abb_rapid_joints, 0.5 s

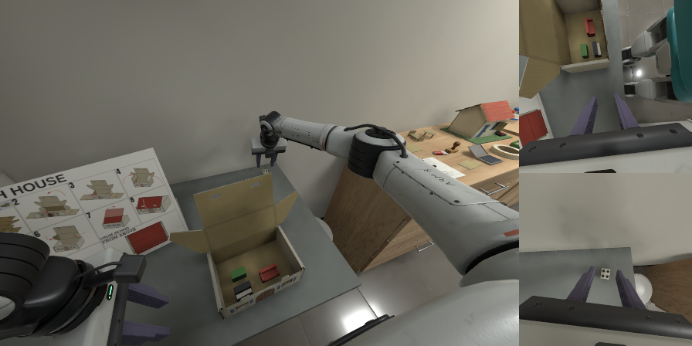R joints 83 24 -91 46 -107 64 40, 724 -279 71, 39 -10 -91, -23 -97 0, 51. L joints 111 48 -114 140 -87 62 1, 288 117 121, 0 -21 -98, -100 -4 0, 40. Torso joints 360. Base. Camera 150 -31 539, 72 -28 -64, -36 -93 0
T_ROB_R: MoveAbsJ [82.9,23.8,-91.2,45.7,-107.2,63.6,40.0], vmax, fine, tool0;
T_ROB_R: g_MoveTo 50.6;
T_ROB_L: MoveAbsJ [110.5,48.1,-113.7,139.7,-87.2,62.3,0.6], vmax, fine, tool0;
T_ROB_L: g_MoveTo 40.1;
Set_torso [359.6];
Set_base [0.0,0.0,0.0];

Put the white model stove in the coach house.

T_ROB_R: MoveAbsJ [80.8,22.3,-91.5,43.0,-108.1,61.1,40.9], vmax, fine, tool0;
T_ROB_L: MoveAbsJ [110.5,48.1,-113.7,139.7,-87.1,62.3,0.5], vmax, fine, tool0;
